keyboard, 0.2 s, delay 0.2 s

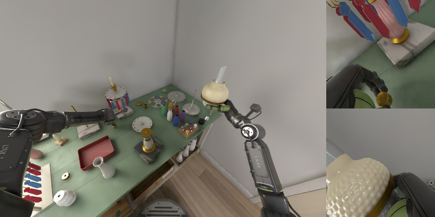R 259 375 452, -82 11 57, 57 0 82, 72, tips 16 5 124, 23 91 125, 5 93 125, -10 43 56, -22 41 51. L -349 625 485, 1 100 0, 64 -1 -77, 21, tips 15 -29 124, 25 -65 125, 7 -65 125, -10 -43 56, -22 -42 51. Base. Head 1 43. Camera 666, 0 68 73, 100 0 0

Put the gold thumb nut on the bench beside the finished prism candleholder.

R> s1 x15 thumb -2 0 0 L> f2 s1 x15
